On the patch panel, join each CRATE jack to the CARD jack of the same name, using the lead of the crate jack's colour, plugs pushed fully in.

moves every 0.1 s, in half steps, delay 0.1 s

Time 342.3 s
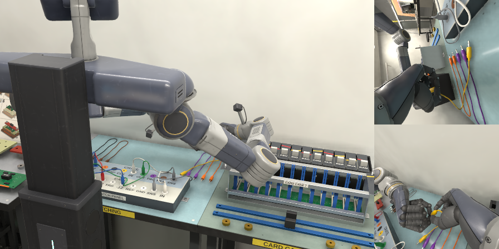C523 R521671603415553496497502600005t515533624i516561625m506544575r490541566l478539560e553644503 L517677603574561527466500594000t518462606i523450608m507455563r490457556l478458551e400638590

Rt501510497i502490497m500500498r500500498l500500498
Rt500502499i500497499m500500499r501500500l501500500
Rt501510497i502489497m500500498r500500499l501500498
Rt502519493i503480492m500500497r500500497l501500497
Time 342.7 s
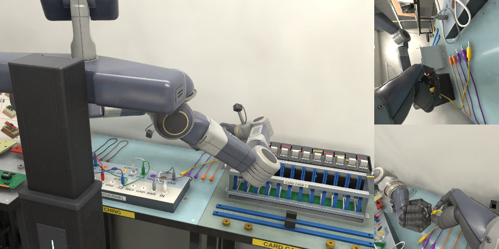C523 R521671603415553496497502600001t515535624i516558625m506544574r490540565l479539559e553644503 L517677603574561527466500594000t518462606i523450608m507455563r490457556l478458551e400638590

Rt503524490i505476489
Rt503523491m500500497r500500497
Rm500500497r500500497l500500498
Rm500500497l500500498
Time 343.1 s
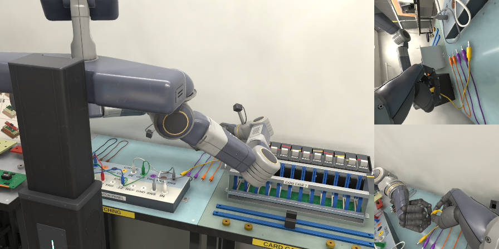C523 R521671603415553496497502600000t515536623i516556625m506544571r490540562l479539556e553644503 L517677603574561527466500594000t518462606i523450608m507455563r490457556l478458551e400638590

Rm500500497r500500497l500501498
Rt503522492i504479491m500500497r500501497l501501498
Rt503520492i504480491m500500497l500501498
Rt503519493i504480492m500500497r500501498l500501498
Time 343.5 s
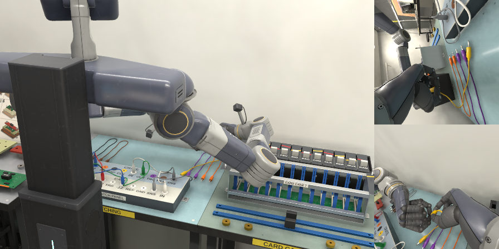C523 R521671603415553496497502600000t515537624i516557625m506544567r490541558l479540553e553644503 L517677603574561527466500594000t518462606i523450608m507455563r490457556l478458551e400638590

Rt502517494i503482493m500500497
Rt502516495i503483494r500501499l500501499
Rt502514495i503485494m500500497l500501499
Rt502512496i502487495r499501499
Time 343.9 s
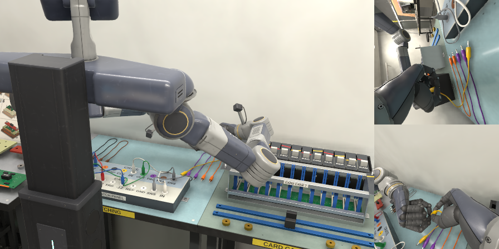C523 R521671603415553496497502600000t515536624i516557625m506545565r490542557l478541552e553644503 L517677603574561527466500594000t518462606i523450608m507455563r490457556l478458551e400638590

Rt501510497i501490497r499501499
Rt502514496i502486495r500501500
Rt503523491i504478490m500500501l501499501
Rt503525489i505475488
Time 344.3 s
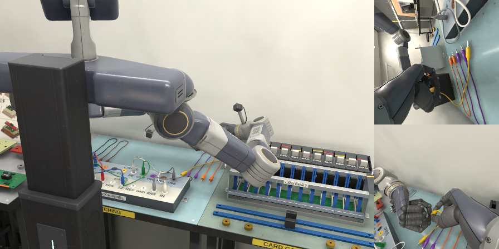C523 R521671603415553496497502600000t515536624i516557626m506545563r490543556l478542551e553644503 L517677603574561527466500594000t518462606i523450608m507455563r490457556l478458551e400638590

Rm500501500
Ri504475488m500500499r499500499l500500499
Rl500501499
hold
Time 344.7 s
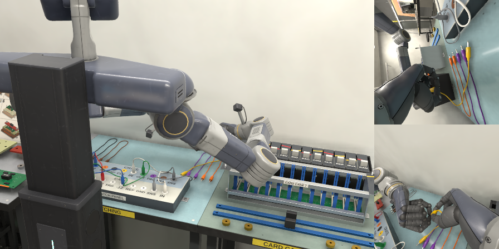C523 R521671603415553496497502600000t514537624i516556625m506545563r490543556l478541551e553644503 L517677603574561527466500594000t518462606i523450608m507455563r490457556l478458551e400638590

Rt504526489i505473487 Lt503493496i498507495
Rt504528488i505472486 Lt501497499i498503498
Lt500501500i500499500
Ri505471485 Lt500502500i501498500
Lt500504500i501497500
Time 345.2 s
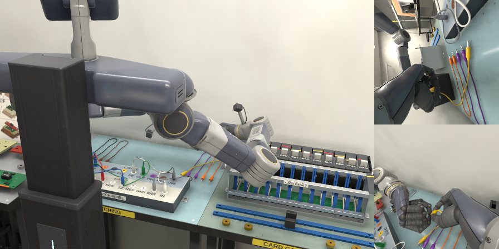C523 R521671603415553496497502600000t514537624i517556625m506545563r490543556l478542551e553644503 L517677603574561527466500594000t518462606i522449608m507455563r490457556l478458551e400638590

Lt500505500i502496500
Lt500506501i500491501m500501504r500501502l501502502
Lt500502500i498492500m500500506r500502506l500501503
Li496494500m500500506r500501505l501502506
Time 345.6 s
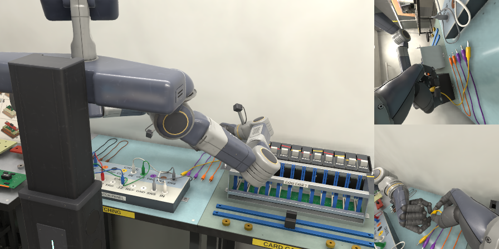C523 R521671603415553496497502600000t514537624i517556625m506545563r490543556l478542551e553644503 L517677603574561527466500594003t518467606i524444608m507455564r490457557l478459551e400638590

Lm499500506r500501503l500500504
Li497500500m499501505r500500502l500500502
Li498500500m500501504r500500502l500500502
Lr500500502
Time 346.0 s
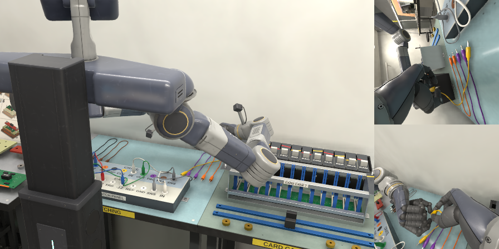C523 R521671603415553496497502600000t514537624i517556625m506545563r490543556l478542551e553644503 L517677603574561527466500594005t518468606i519438608m506456572r490459562l478460556e400638590

L487490496m500500501r500500502
L477480491r500500502l500500501
L465466487
L456454484l501500501e455482511
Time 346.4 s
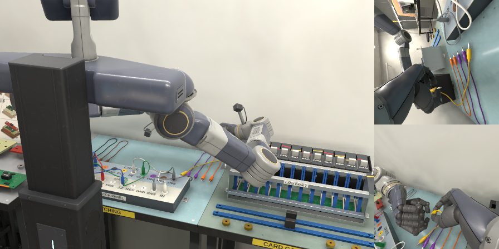C523 R521671603415553496497502600000t514537624i517556625m506545563r490543556l478542551e553644503 L515675602574561527466500594005t518468606i518438608m506456574r490459564l478460558e398638590

L460454486r500501501e460478511
L472466489
R499500499 L484480493l500501501
hold
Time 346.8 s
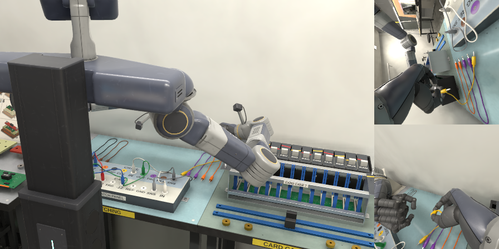C523 R521671603415553496497502600000t514537624i517556625m506545563r490543556l478542551e553644503 L507666600574561527466500594005t518468606i518438608m506456574r490460566l479460559e389634592

hold
hold
hold
L497500497497496503500
L496504496494490508500
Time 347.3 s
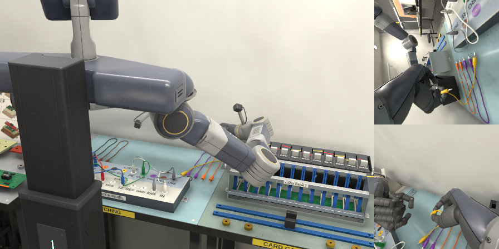C523 R521671603415553496497502600000t514537624i517556625m506545563r490543556l478542551e553644503 L507665599574561527466500594005t518468606i518438608m506456574r490460566l479461560e388634592

L496508496491486514500
L494510494489482520500
L494512491487480524500
L494512491487478524500e514462514
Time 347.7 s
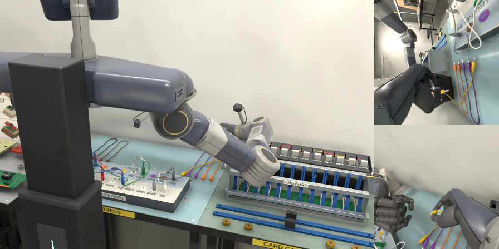C523 R521671603415553496497502600000t514537624i517556625m506545563r490543556l478542551e553644503 L506668599564570530457502590005t518468606i518438608m506456574r490460566l479461560e389630594

L493514493486478523500e516462513
L493516493484478521500e516468510
L493516493484478521500e520470509
L493516493484476521500
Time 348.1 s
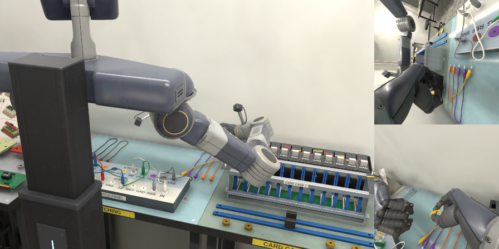C523 R521671603415553496497502600000t514537624i517556625m506545563r490543556l478542551e553644503 L504672598546584530442502582005t518468606i518438608m506456574r490460566l479461560e392622597

L494518494483476520500
L493520493482476518500
L493522493482476518500
L493522493482476515500
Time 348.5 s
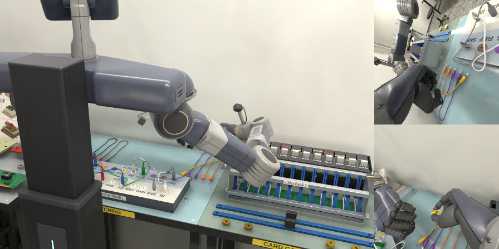C523 R521671603415553496497502600000t514537624i517556625m506545563r490543556l478542551e553644503 L503676596527593525428502570005t518468606i518438608m506456574r490460566l479461560e396617598

L492524491483476514500
L492526491482476513500
L492528491482474513500e510500499
L490530493480472511500e507502499
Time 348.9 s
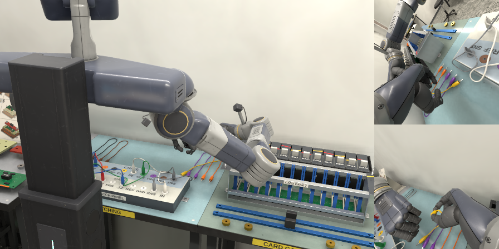C523 R521671603415553496497502600000t514537624i517556625m506545563r490543556l478542551e553644503 L501682595512598515416502555005t518468606i518438608m506456574r490460566l479461560e399617598

L493528493483472508500
L492528491484476507500
L493522493487482507500
L494514497491486506500
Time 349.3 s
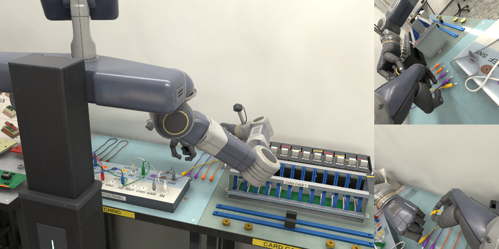C523 R521671603415553496497502600000t514537624i517556625m506545563r490543556l478542551e553644503 L499689593503600503407501537005t518468606i518438608m506456574r490460566l479461560e400618597

hold
L497500497
hold
hold
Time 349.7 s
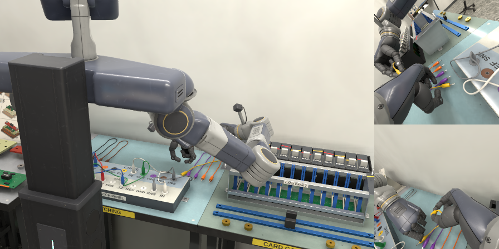C523 R521671603415553496497502600000t514537624i517556625m506545563r490543556l478542551e553644503 L499691592500600499405500531005t518468606i518438608m506456574r490460566l479461560e400619597

hold
L497500494500506497500
L496504490499514496500
L494508486497524494500
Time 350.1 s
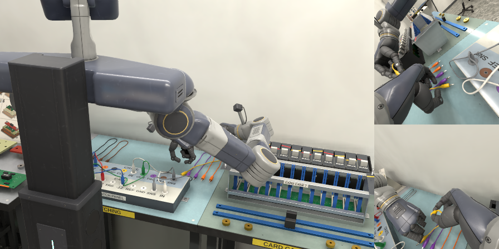C523 R521671603415553496497502600000t514537624i517556625m506545563r490543556l478542551e553644503 L498691592501600500405501533005t518468606i518438608m506456574r490460566l479461560e400620597

L494510483497532494500
L494512480497536494500e513526490
L494512477496536493500e516522490
L494512477496534493500
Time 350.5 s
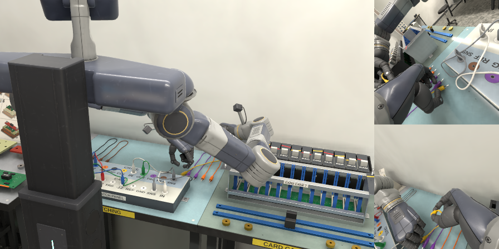C523 R521672603415553496497502600000t514537624i517556625m506545563r490543556l478542551e553644503 L498694588505600496417506555005t518468606i518438608m506456574r490460566l479461560e401626595

L494516480497532494500
L494526486499526496500
L496532490497516497500
L497528494499506499500
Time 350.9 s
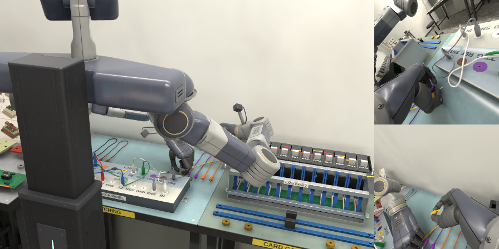C523 R521671603415553496497502600000t514537624i517556625m506545563r490543556l478542551e553644503 L497699584508599493431511572005t518468606i518438608m506456574r490460566l479461560e405631593

L497520497
hold
hold
hold
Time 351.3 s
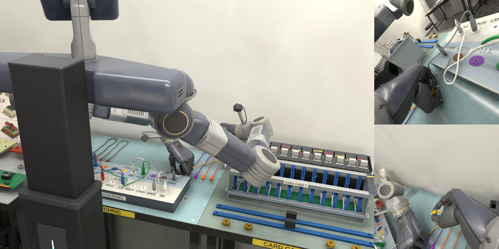C523 R521671603415553496497502600000t514537624i517556625m506545563r490543556l478542551e553644503 L497702584508599492432511573005t518468606i518438608m506456574r490460566l479461560e406634591

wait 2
Lt500495500i501505500
L499500499
Li500505500
Li500505500
Li500505500
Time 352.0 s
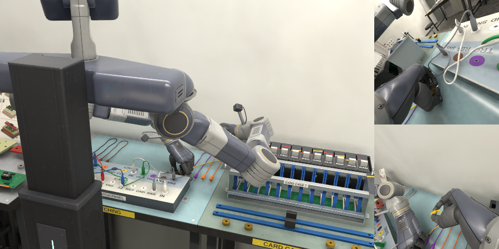C523 R521671603415553496497502600000t514537624i517556625m506545563r490543556l478542551e553644503 L497703584508599492432511572000t518463606i519443608m506456574r490460566l479461560e406634591

Lt500503500i501505499
Lt500501499i500503498l500500499
Lt501497498i501503497m500500497r500500497l501500498
L497500500i501504497l501500497
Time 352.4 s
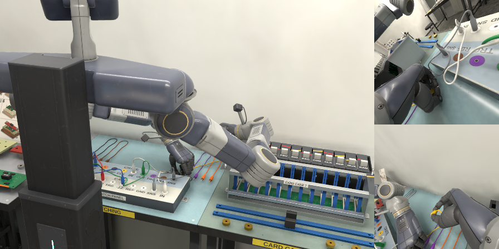C523 R521671603415553496497502600000t514537624i517556625m506545563r490543556l478542551e553644503 L497702584508599492432511572000t518465606i519447608m506456574r490460566l478461560e406634591

L497502500t501495498i501504498m500500497r500500497
Lt500497499i500503499m500500497r500500497l501499497
Lm500500497r500500497
L499500499t500497499m500500497r500500497l500500498
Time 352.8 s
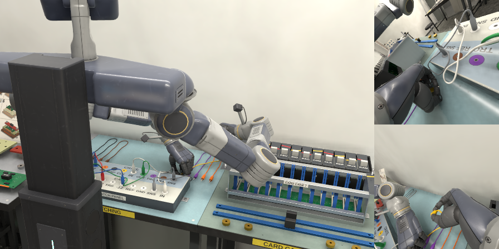C523 R521671603415553496497502600000t514537624i517556625m506545563r490543556l478542551e553644503 L497703584508599492432511572000t518463605i520449607m506456570r490460563l479461557e407634591

L499502499m500500497r500499497l500500498
Lm500500497l500499498
hold
hold
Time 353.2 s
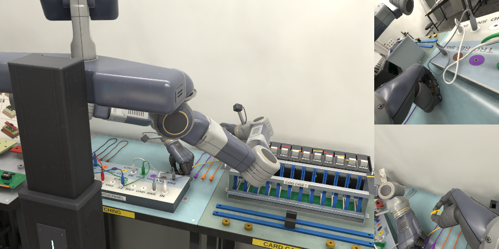C523 R521671603415553496497502600000t514537624i517556625m506545563r490543556l478542551e553644503 L497703584508599492432511572000t518462605i519449607m506456567r490460559l479461554e407634591

hold
L499500499
hold
hold
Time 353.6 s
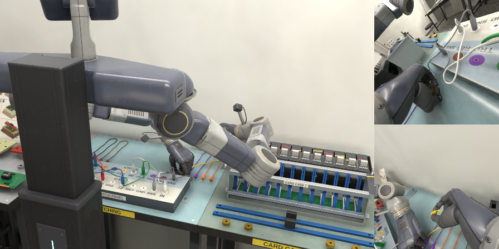C523 R521671603415553496497502600000t514537624i517556625m506545563r490543556l478542551e553644503 L497703584508599492432511572000t518462605i519449607m506456565r490459559l479459553e407634591

hold
hold
hold
hold
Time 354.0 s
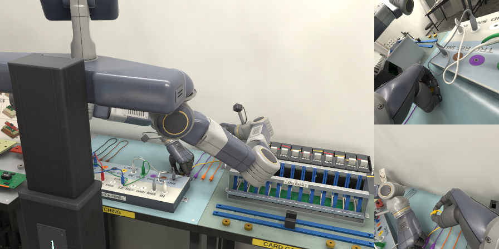C523 R521671603415553496497502600000t514537624i517556625m506545563r490543556l478542551e553644503 L497703584508599492432511572000t518462605i519449607m506456565r490459559l479459553e407634591

Lm500500501r500499501l500500501
Lm500500502
hold
hold
R487482496501498493500 L494480500
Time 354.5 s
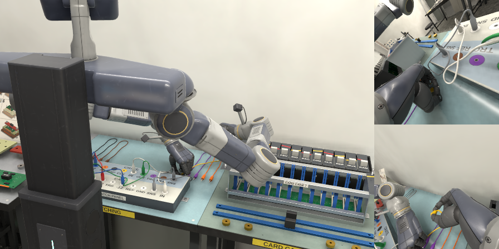C523 R521671603415553496497502600000t514537624i517556625m506545563r490543556l478542551e553644503 L497703584508599492432511572000t518462605i519449607m506456567r490458560l479459554e407634591

R473462490501496484500 L486460503504502499500
R455442486502494476500 L456452515511508494500
R436434479503494469500e531446492 L425454529520512492500t500496499i501504498e418474520
R414450473503494466500e530444496 L407458536523512489500i501505498m500500499r499500499e402472515
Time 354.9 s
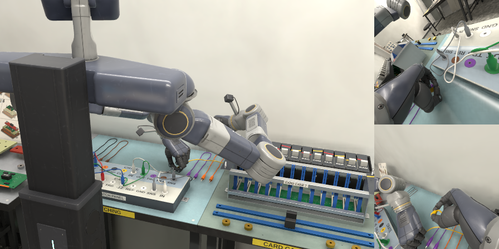C523 R515663601423564494494502600000t514537624i517556625m506545563r490543556l478542551e556640501 L491695587510599498435508576000t518462605i519448607m506456567r490458560l479459554e401631593

R400474467503494469500e523450503 L404462536524514487500t500495498i501506497l500500499e397476504
R393488466503494472500 L405466538523516483500t500494497m500499498r500499498l500499498e394490490
R391494464502494473500 L407468539523516477500t500493497i501507496m500499498r500499498e391500476
R391496464502494476500 L405472538520514475500m500499498r500499498l500499498e391510461
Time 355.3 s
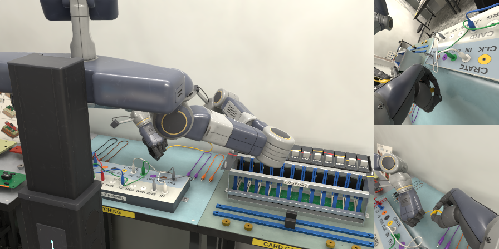C523 R494658594441580493490502599000t514537624i517556625m506545563r490543556l478542551e561628501 L471687596523596514444501583000t518462606i519449608m506456566r490458558l478459553e377626594

R393496463502494476500 L407474536517514472500m500500498e400518450
R393496463503494475500e484462586 L411478535516514470500e413526443
R393496466502494473500 L414480535517514469500e425530439
R393498466502496473500 L416484535517514469500e439532439
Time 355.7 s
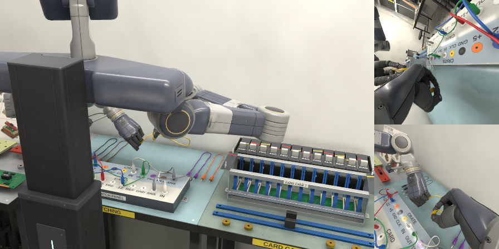C523 R471658587458590491485503599000t514537624i517556625m506545563r490543556l478542551e561617515 L452681604545586523453501588000t518462606i519449608m506455563r490458557l478458551e355630583

R395500466503496475500 L419486535514514469500e454530442
R401508466503496477500 L422490532514514469500e468528448
R414522470501496479500 L429490528514512472500e478524457
R446548480500496486500 L445494521511510477500e487516473
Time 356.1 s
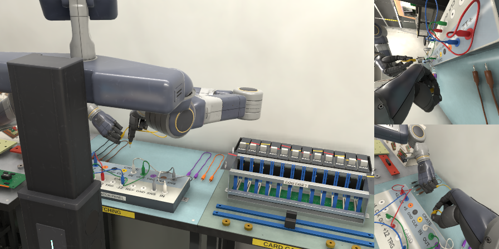C523 R450660580476597492482504598000t514537624i517556625m506545563r490543556l478542551e548611541 L435678612567569527462501593000t518462606i519449608m506455563r490458557l478458551e343637570

R479568490500498494500 L463496514507506484500
R497574494 L486496506
R504568496 L500498500
R503550497
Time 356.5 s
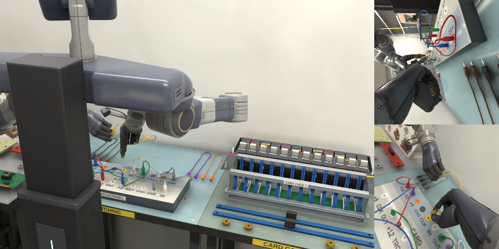C523 R445674578481598491481505598000t514537624i517556625m506545563r490543556l478542551e539617548 L429677615574561527466500594000t518462606i519449608m506455563r490458557l478458551e341640565

R500532497e499514496
R499514499
R500504497 L500498497
hold
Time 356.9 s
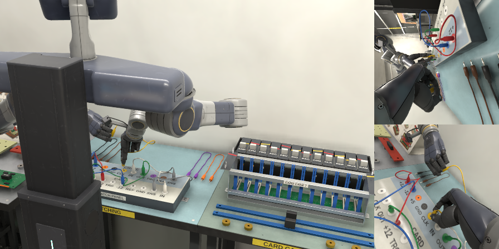C523 R445680578481598491481505598000t514537624i517556625m506545563r490543556l478542551e538622547 L429677615574562527466500594000t518462606i519449608m506455563r490458557l478458551e341639566

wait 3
R501498499
R504498499 L503500497
hold
L503498497
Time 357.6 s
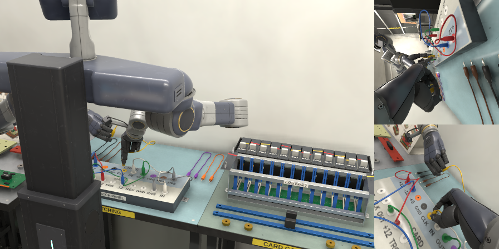C523 R445680578480598491481505598000t514537624i517556625m506545563r490543556l478542551e539622547 L429677615574562527466500594000t518462606i519449608m506455563r490458557l478458551e341639566

hold
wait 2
R501502499
R503504500
R503506500
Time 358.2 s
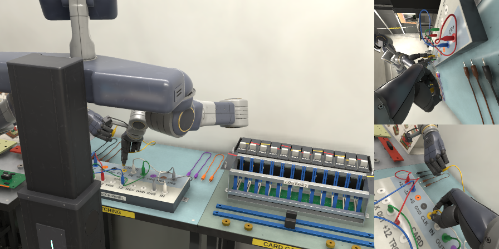C523 R445680578480598491481505598000t514537624i517556625m506545563r490543556l478542551e539622547 L429677615574562527466500594000t518462606i519449608m506455563r490458557l478458551e341639566

R501508499
R500508497
R500508497
R501508499
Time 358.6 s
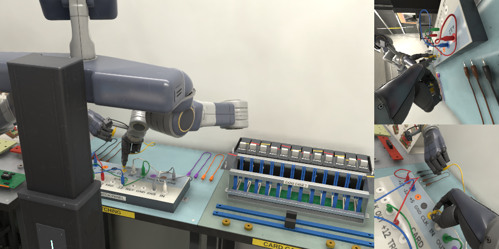C523 R445682579480598491481505598000t514537624i517556625m506545563r490543556l478542551e539623546 L429677615574562527466500594000t518462606i519449608m506455563r490458557l478458551e341639566

R503506497
R503506497
Li502508495r500499499
hold
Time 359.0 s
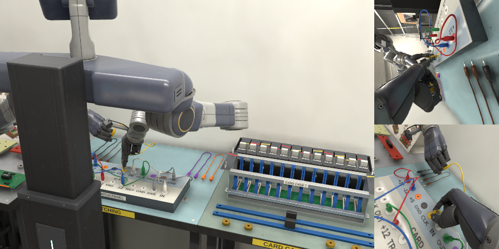C523 R445683579480598492481505598000t514537624i517556625m506545563r490543556l478542551e539624546 L429677615574562527466500594000t518462606i519449608m506455563r490458557l478458551e341639566

hold
R500506497t505532484i506468482
R500512497t506535482i507466480
R501516496i507465480
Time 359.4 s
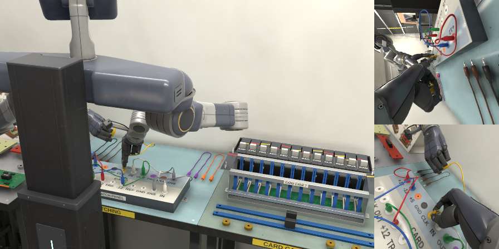C523 R445684579480598492481505598000t514537624i517556625m506545563r490543556l478542551e539624546 L429677615574562527466500594000t518462606i519449608m506455563r490457556l478458551e341639566

R503518497t505536481
R504520499i507465479
R503520497
R504518499
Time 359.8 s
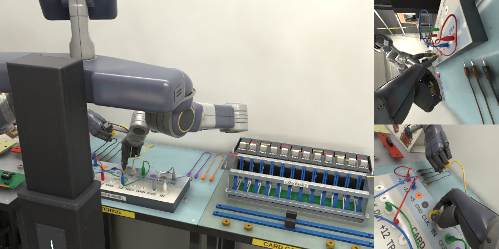C523 R445686579480598492481504598000t514537624i516556625m506545563r490543556l478542551e539625545 L429677615574562527466500594000t518462606i519449608m506455563r490457556l478458551e341639566

R504520499
hold
R503520497e497502503
hold
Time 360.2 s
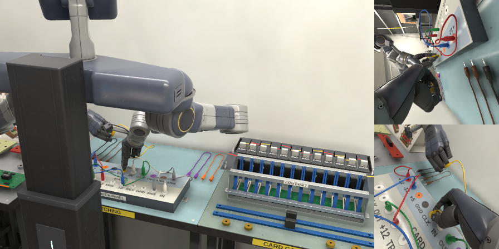C523 R445686579480598492481504598000t514536624i517555625m506545563r490543556l478542551e539626545 L429677615574562527466500594000t518462606i519449608m506455563r490457556l478458551e342639566

R503520497
hold
hold
R503510497500502500500t505533484i506469483m500500501r500500501l500500501
R501500499t503518493i502485493m500498503r500499504l501498502
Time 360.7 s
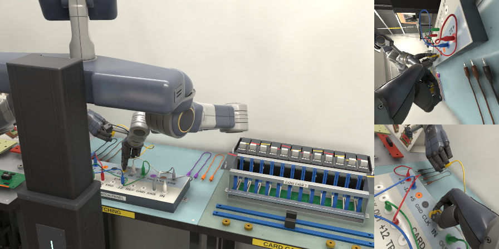C523 R445686579480598492481504598000t514536624i517555625m506545563r490543556l478542551e539625546 L429677615574562527466500594000t518462606i519449608m506455563r490457556l478458551e342640566

R501500499500500500500t501499499i499504499m500500506r500498508l501498507
Rt501492500i499511500m500499506r500499506l501498507 L501498499
Rt502492500i499512501m500500505
Rt501492500i499510501m500500502r500500502l500499503
